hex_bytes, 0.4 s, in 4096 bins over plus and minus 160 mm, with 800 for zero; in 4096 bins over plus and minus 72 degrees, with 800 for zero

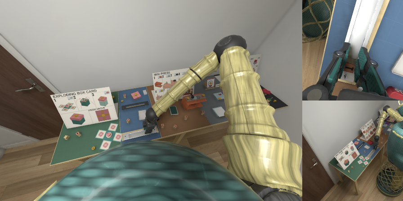R -28 767 314, -16 99 -4, -26 0 97, 21. Base. Camera 817, 0 78 62, 100 0 0

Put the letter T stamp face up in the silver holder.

7FB8058197FE7FC7FFDA7800800800
